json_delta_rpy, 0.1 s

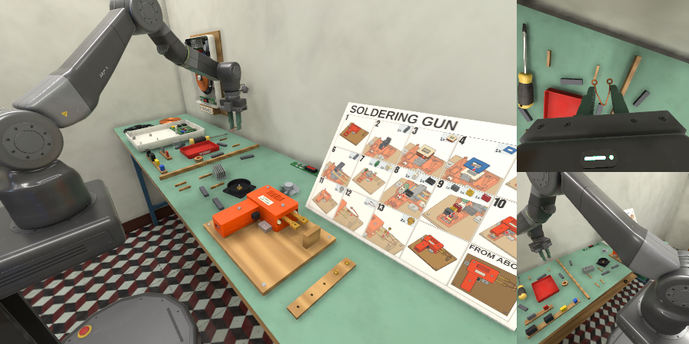R 708 211 100, 0 0 -100, 37 -93 0, 27. Base. Camera 179 -667 402, 52 72 -47, 79 -61 -5

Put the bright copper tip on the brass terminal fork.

{"arm": {"position": {"x": -9.5, "y": -26.0, "z": 0.3}, "rotation": {"roll": 0.2, "pitch": -0.1, "yaw": 2.8}, "grip": 0.20}}
